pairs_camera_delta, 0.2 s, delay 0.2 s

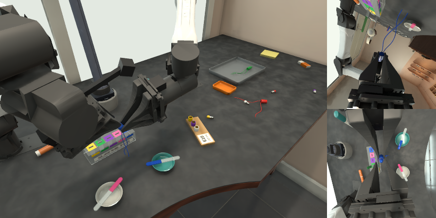R -106 25 437, 24 40 89, 67 60 -45, 23. L -92 41 480, -82 48 -30, 57 67 -47, 13. Camera 447, 0 -79 -61

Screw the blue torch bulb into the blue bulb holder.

R: position x=-2 y=-5 z=-11 | L: position x=+5 y=-7 z=-2 rotation rx=+1.1 ry=-1.0 rz=-0.9 grip=-10
